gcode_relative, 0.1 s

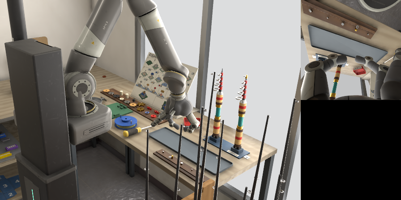R 448 -194 142, 26 5 -97, -21 98 -1, 21, tips 0 -23 157, 30 125 157, 0 21 161, -30 125 157. Base. Camera -612 -1038 856, 66 64 -39, 70 -71 1

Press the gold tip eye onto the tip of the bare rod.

G91 G1 X-10.3 Y2.5 Z-15.0
